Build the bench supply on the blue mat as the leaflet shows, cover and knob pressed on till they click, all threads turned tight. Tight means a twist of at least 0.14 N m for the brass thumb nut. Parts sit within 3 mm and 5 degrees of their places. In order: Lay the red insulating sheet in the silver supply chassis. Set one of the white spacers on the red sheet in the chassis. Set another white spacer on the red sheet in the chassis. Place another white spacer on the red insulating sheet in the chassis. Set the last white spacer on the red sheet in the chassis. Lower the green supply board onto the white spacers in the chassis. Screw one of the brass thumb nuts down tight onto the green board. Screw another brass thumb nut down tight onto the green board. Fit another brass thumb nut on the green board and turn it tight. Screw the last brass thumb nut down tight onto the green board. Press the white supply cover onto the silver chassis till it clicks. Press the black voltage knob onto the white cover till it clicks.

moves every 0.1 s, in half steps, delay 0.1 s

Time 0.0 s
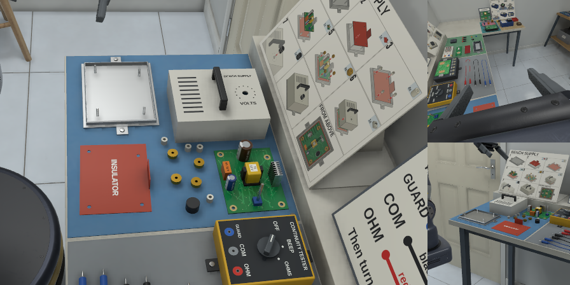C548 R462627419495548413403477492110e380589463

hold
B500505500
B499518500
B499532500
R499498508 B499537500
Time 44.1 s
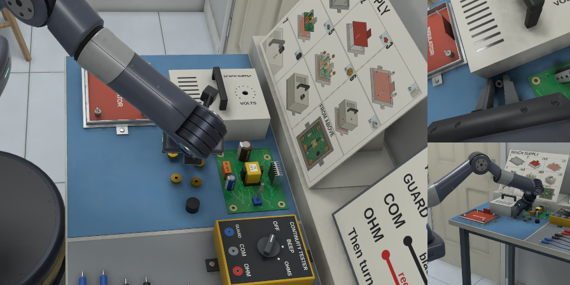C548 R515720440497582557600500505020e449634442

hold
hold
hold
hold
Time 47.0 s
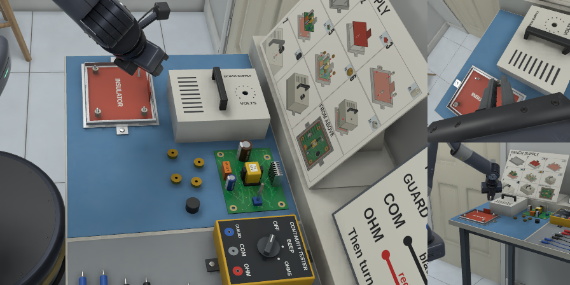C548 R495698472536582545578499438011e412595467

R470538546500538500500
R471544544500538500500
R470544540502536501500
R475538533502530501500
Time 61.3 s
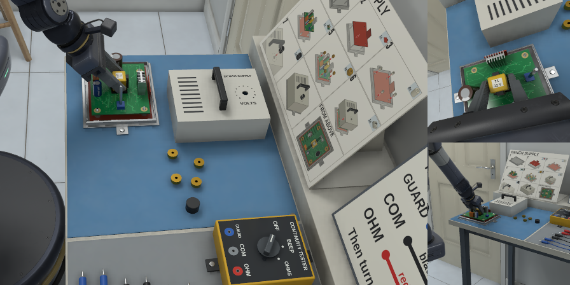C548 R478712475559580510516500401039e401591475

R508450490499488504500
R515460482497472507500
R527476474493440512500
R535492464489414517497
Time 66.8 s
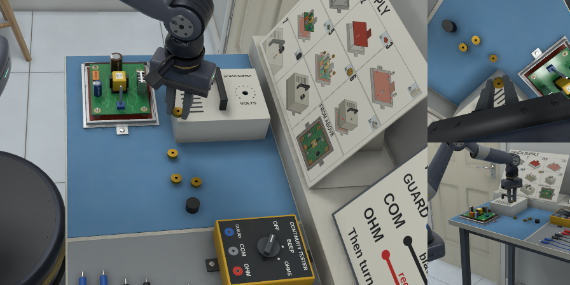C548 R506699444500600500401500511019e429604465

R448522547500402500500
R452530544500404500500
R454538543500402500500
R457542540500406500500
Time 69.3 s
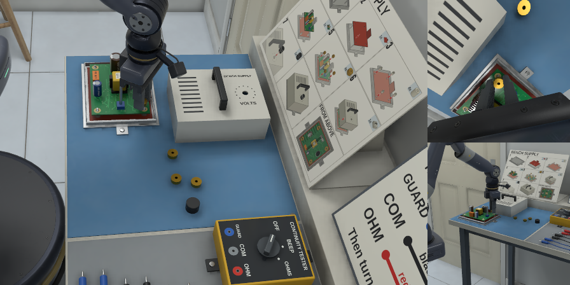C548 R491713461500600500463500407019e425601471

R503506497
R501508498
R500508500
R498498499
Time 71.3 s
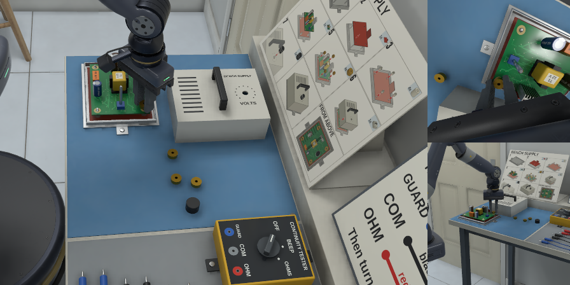C548 R491715460500600500434500575019e426602471

R500498500502620501500
R498498499503620499500
R498500499501620498500
R498500499500618500500
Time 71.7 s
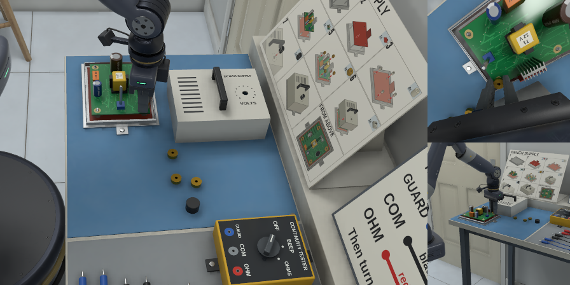C548 R491715460500600500518500598019e426602471

R499498497500618500500
R499498497500620500500
R499498497500620500500
R499500497500618500500
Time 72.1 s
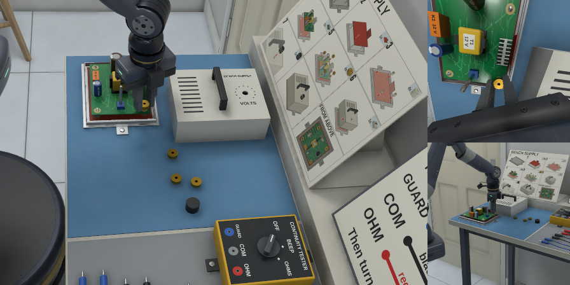C548 R491715460500600500588500547019e426602471

R499500497500618500500
R499498497500620500500
R497498497500620500500
R497500497500620500500
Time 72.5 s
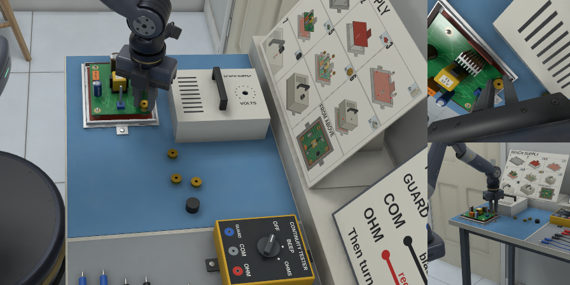C548 R492715460500600500592500461019e426602471

R496500499500622500500
R496500499500620500500
R496500499499612502510
R496498499499572502508
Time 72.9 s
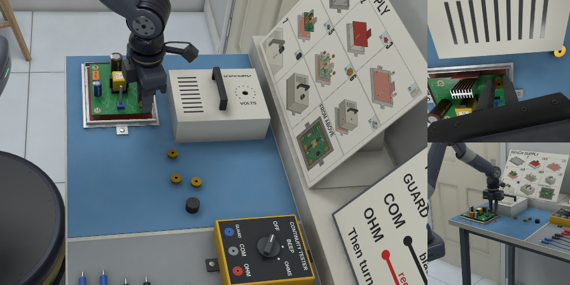C548 R491715460500600500519500402023e427602471

R498498499500526500500
hold
R498500499500492500500
R498500499500450500500
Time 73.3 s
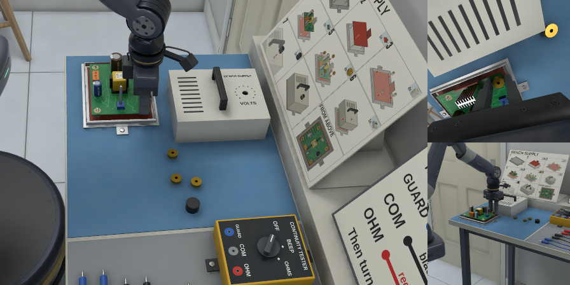C548 R491715460500600500508500400027e426602471

R498498499500406500500
R498498499500384500500
R500498500500380500500
R500500500500382500500
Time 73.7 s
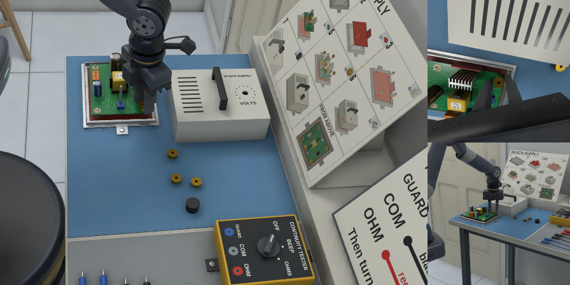C548 R491715460499600500570500428027e426602471

R498500499500382500500
R498500499500378500500
R498498499501380498500
R498498499501382498500
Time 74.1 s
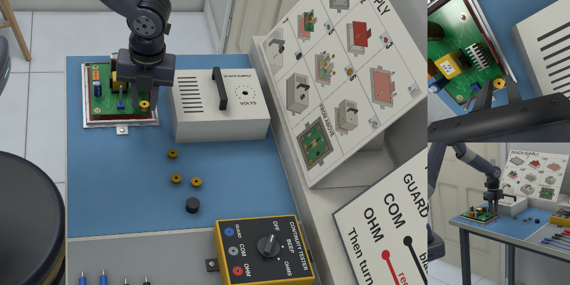C548 R491715460500600499600500510027e427602471

R499498497500380500500
R498498499500378500500
R498500499500380500500
R500500500498380499500
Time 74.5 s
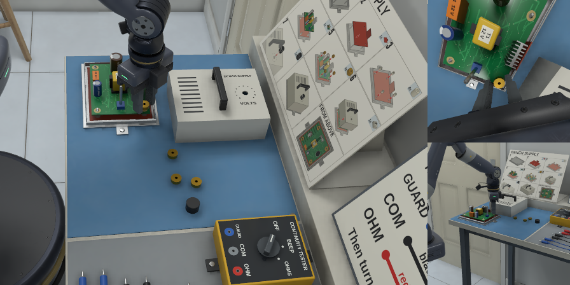C548 R491715460500600500555500584027e426602471

R500498500498380499500
R498498499500380500500
R498498499500380500500
R498500499500382500500
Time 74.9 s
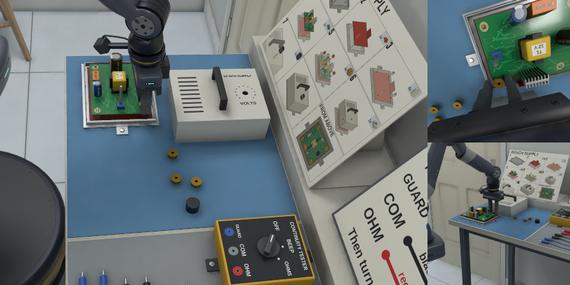C548 R491715460500600500468500595027e426602471

R498500499500380500500
R498498499500380500500
R498498499498380499500
R500498500498380499500
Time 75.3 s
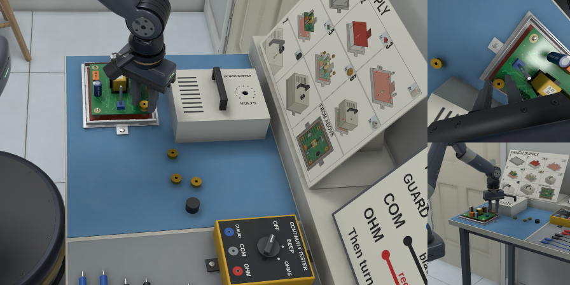C548 R491715460500600500406500535027e426602471

R500500500500380500500
R498500499500378500500
R498500499501380498500
R498498499501380498500
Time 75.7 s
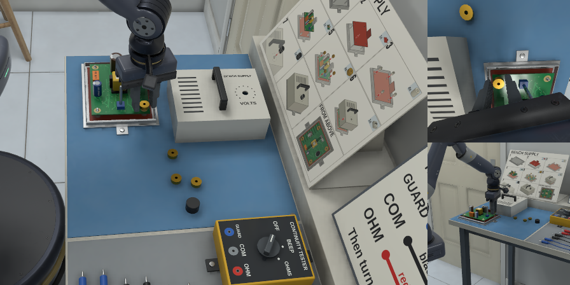C548 R491715460500600500415500448027e427602471

R498498499500388500474
R498498499500430500500
R498500499500476500500
hold
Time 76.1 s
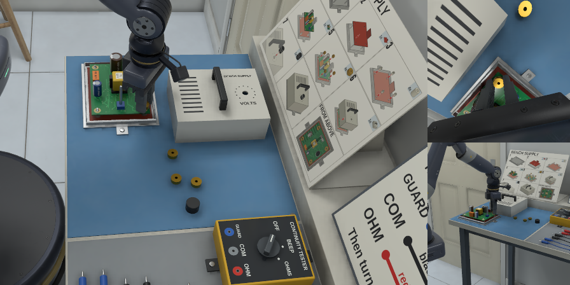C548 R492715460500600500462500407019e427602471

hold
hold
R498500499500548500500
R498500499500598500500
R498500499500618500500
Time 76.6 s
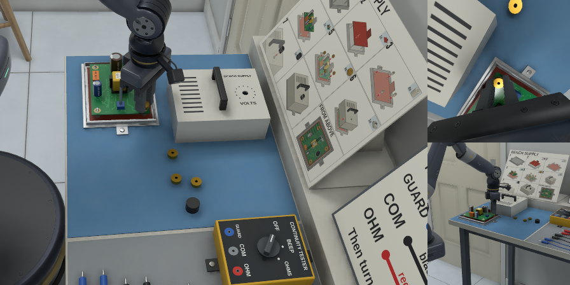C548 R491715460500600500441500419019e427602471

R498500499500620500500
R498500499500620500500
R498500499500620500500
R499500497502620501500
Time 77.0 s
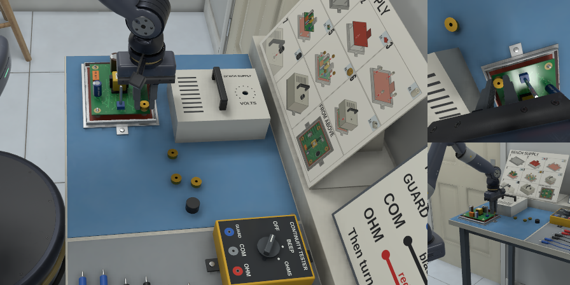C548 R492715460500600500400500496019e426602471

R499500497502618501500
R498500499500618500500
R498500499500622500500
R498500499500620500500
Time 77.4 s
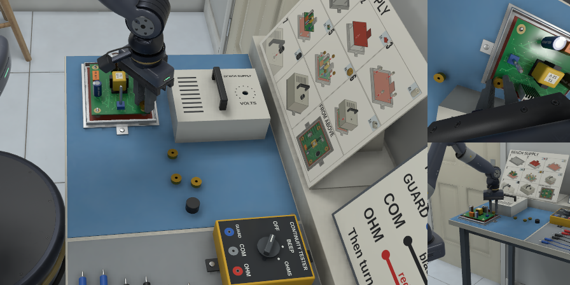C548 R492715460501600500434501575019e426602471

R498500499502618501500
R498500499502622501500
R498500499500620500500
R498500499500620500500
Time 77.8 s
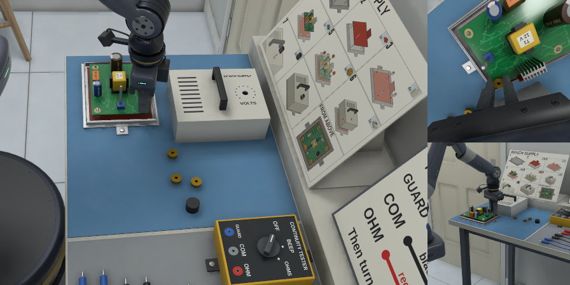C548 R492715460500600499518500598019e426602471

R496500499502618501500
R496500499502620501500
R498500499500618500500
R498500499500622500500
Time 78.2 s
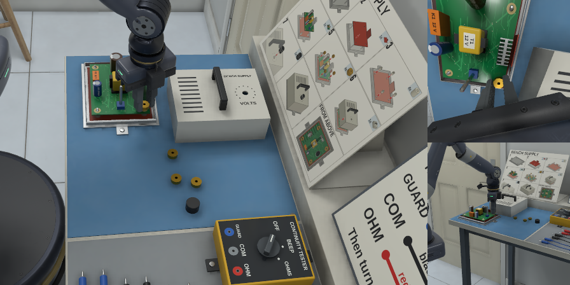C548 R492715460500600499592500538019e426602471

R498500499502622501500
R498500499502620501500
R498500499500620500500
R498500499500620500500
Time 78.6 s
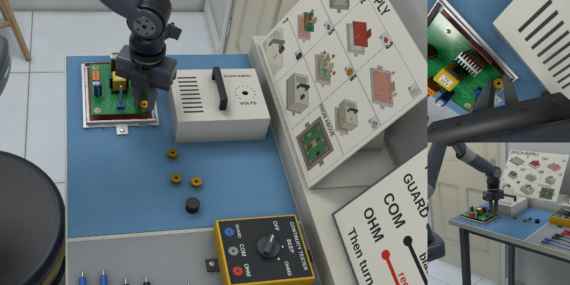C548 R492715460500600500592500461019e427602471

R498500499500620500500
R498500499500620500500
R498500499500612500510
R498500499500568500508
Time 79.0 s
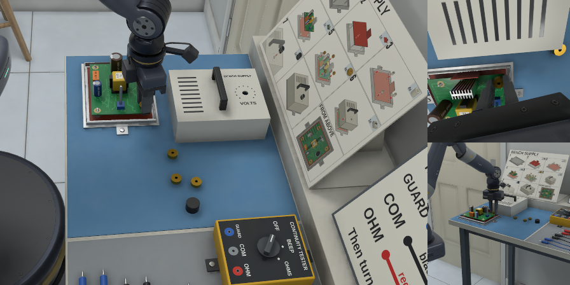C548 R492715460500600500528500404019e427602471

R498500499500526500500
hold
R498498499500492500500
R498498499500450500500
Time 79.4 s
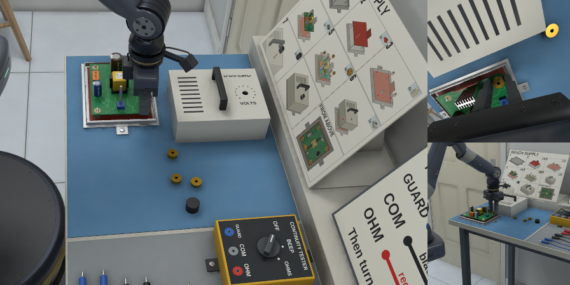C548 R491715460500600500508500400027e427602471

R498498499500406500500
R498500499500384500500
R500500500500382500500
R500500500500380500500
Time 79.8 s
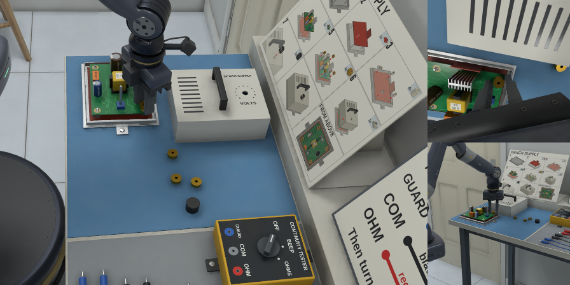C548 R491715460499600500577500436027e427602471

R498498499500380500500
R498498499500380500500
R498498499501380498500
R499500497501380498500
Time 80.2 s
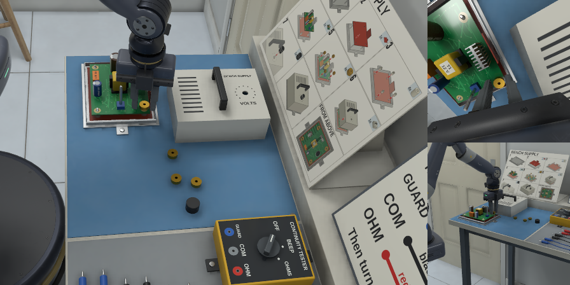C548 R491715460500600499600500509027e427602471

R499498497500380500500
R498498499500380500500
R499500502500382500500
R498500499498380499500
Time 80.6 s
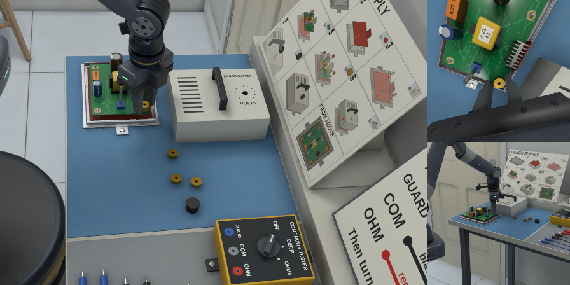C548 R491715460500600500555500583027e426602471

R498498499498378499500
R498498499500382500500
R500498500500380500500
R498500499500382500500
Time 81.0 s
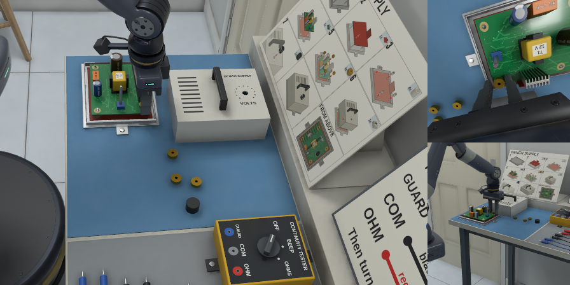C548 R491715460500600500468500595027e426602471

R498500499500382500500
R498500499500380500500
R498498499498382499500
R498498499498378499500
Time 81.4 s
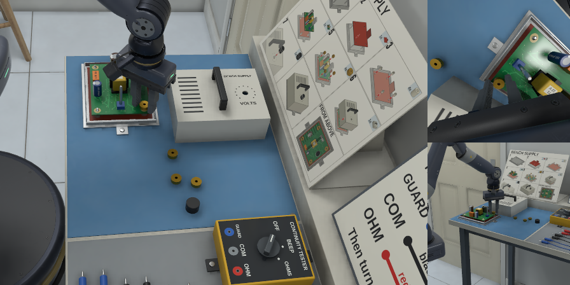C548 R491715460500600500406500534027e427602470

R500498500500382500500
R500500500500380500500
R498500499501380498500
R498498499500380500500
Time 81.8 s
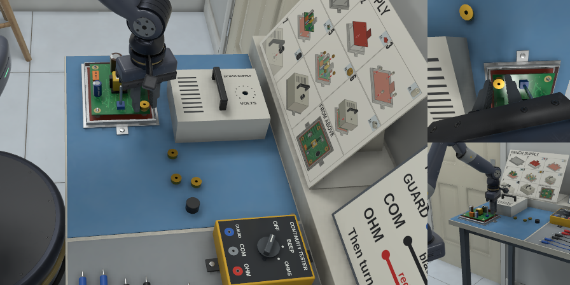C548 R492715460500600500415500448027e427602471

R498498499500390500474
R498500499500430500500
hold
R498500499500496500500
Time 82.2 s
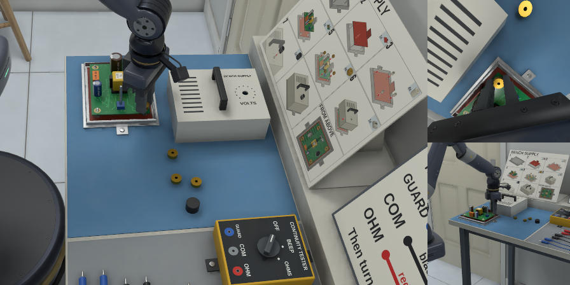C548 R492715460499600500463500407020e427602471

hold
hold
R498500499500550500500
R498500499500600500500
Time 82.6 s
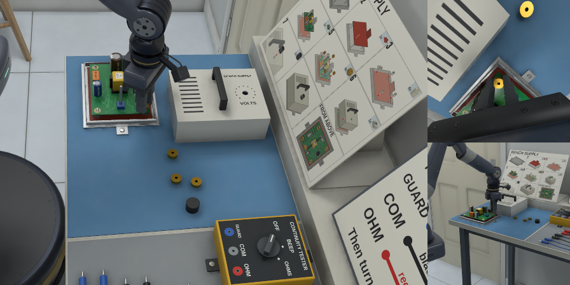C548 R492715460499600500460500408019e427602471

R498500499500620500500
R498500499500620500500
R498500499500620500500
R498500499500620500500
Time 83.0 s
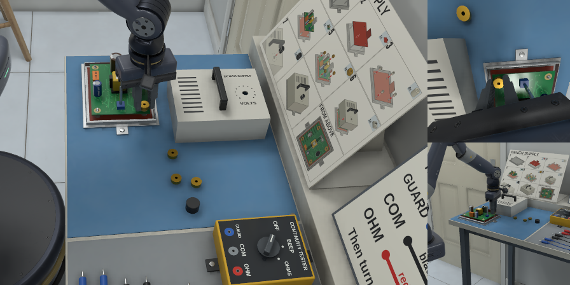C548 R492715460500600500404500473019e427602471

R498498499500620500500
R498498499500618500500
R498498499502620501500
R498498499502620501500
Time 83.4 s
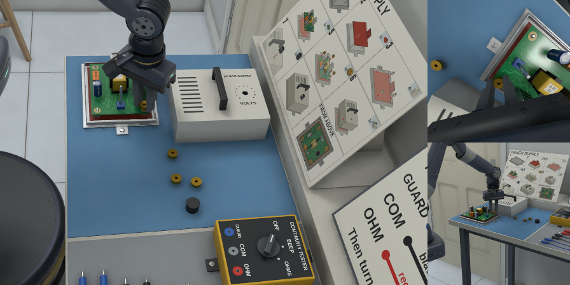C548 R492715460500600500419500558019e426602471

R498498499500620500500
R498498499500622500500
R498498499500620500500
R498498499500620500500
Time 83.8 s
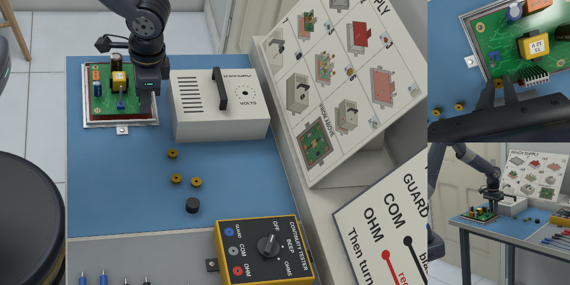C548 R492715460500600499495501600019e426602471

R498498499500620500500
R498498499502620501500
R498498499502620501500
R498498499500618500500
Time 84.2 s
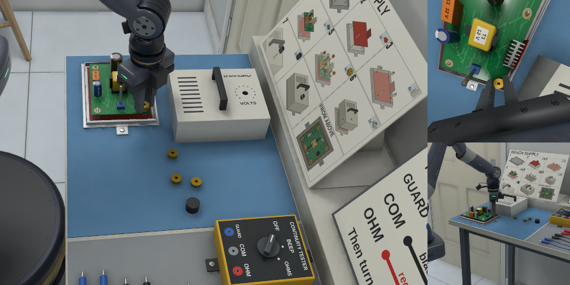C548 R492715460500600500575501566019e427602471

R498498499500620500500
R498498499500618500500
R498498499500618500500
R498498499500618500500
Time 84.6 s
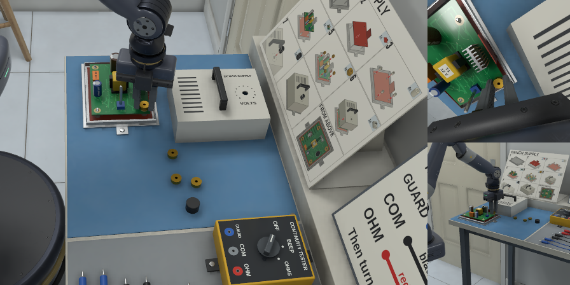C548 R492715460500600500598500482019e427602471

R498498499500618500500
R498498499500620500500
R498498499500618500500
R498498499500614500510
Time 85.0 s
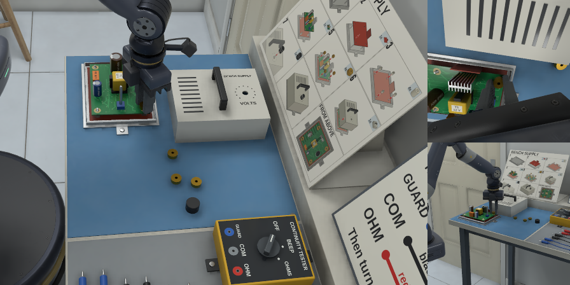C548 R492715460500600500548500412019e427602471

R498498499500570500508
R498498499500524500500
hold
R498498499500492500500
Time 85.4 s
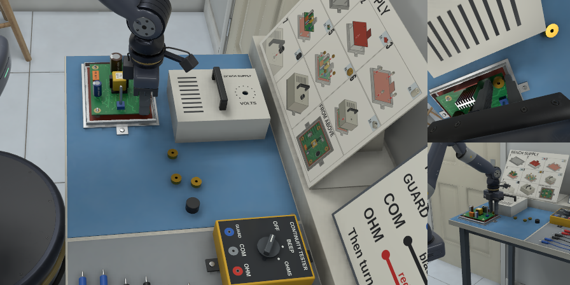C548 R491715460500600500507500400027e427602471

R498498499500450500500
R498500499500404500500
R498500499500386500500
R498500499500380500500
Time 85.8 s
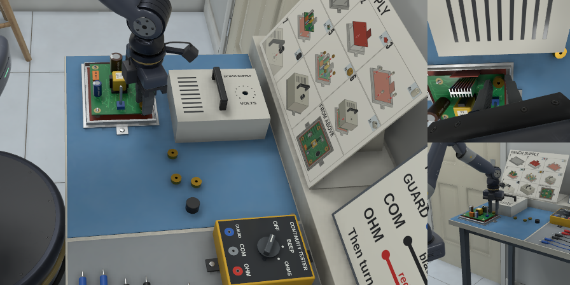C548 R491715460499600500551500414027e427602471

R498498499501378498500
R498498499501378498500
R498498499500380500500
R500500500500380500500
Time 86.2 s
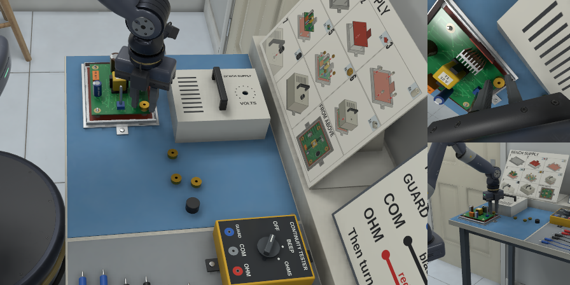C548 R491715460500600500599500487027e426602471

R500500500500382500500
R498498499500382500500
R498498499500380500500
R498498499500382500500
